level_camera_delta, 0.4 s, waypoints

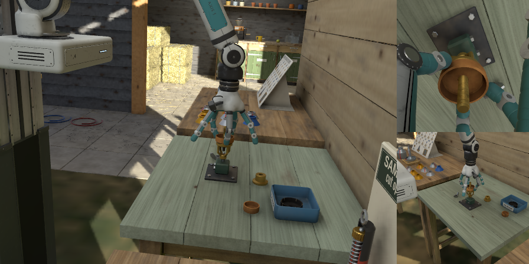R 103 357 1112, 0 100 0, -8 0 100, 55, tips 0 -34 146, 99 -33 140, 20 29 146, -21 29 146, -90 -29 145. Base. Camera 483, 2 30 95, 100 -6 0

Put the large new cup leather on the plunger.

R513447493500500500508t500495500i500500500m502504500r498504500l500500500 B500500500
